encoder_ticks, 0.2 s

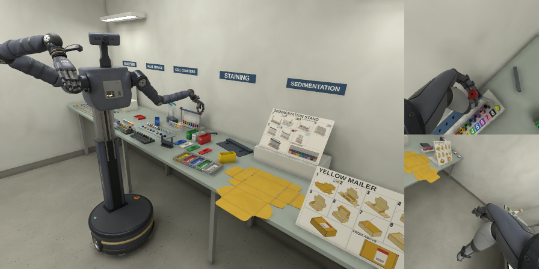R joints 9 120 21 118 109 -69 37, 425 -332 599, 0 0 -100, 100 0 0, 96, tips 15 -12 123, 21 106 124, 4 106 125, -13 107 122, -28 104 102. L joints -26 42 76 69 29 -66 10, 101 850 200, -1 0 -100, -19 -98 1, 16, tips 17 -31 124, 23 -62 125, 6 -63 125, -9 -40 60, -21 -40 54. Torso joints 879. Base. Camera 1573 -670 777, -64 68 -36, 72 69 2
2147,3415,2284,3390,3293,1264,2470,96,15,-12,123,21,106,124,4,106,125,-13,107,122,-28,104,102,1747,2525,2917,2829,2380,1302,2163,16,17,-31,124,23,-62,125,6,-63,125,-9,-40,60,-21,-40,54,879,0,0,2048

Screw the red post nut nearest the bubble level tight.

2147,3415,2285,3391,3293,1264,2470,96,15,-12,123,21,106,124,4,106,125,-13,107,122,-28,104,102,1698,2562,2958,2725,2637,1329,1787,2,16,-53,116,22,-53,122,5,-52,120,-10,-41,57,-21,-41,53,879,0,0,2048
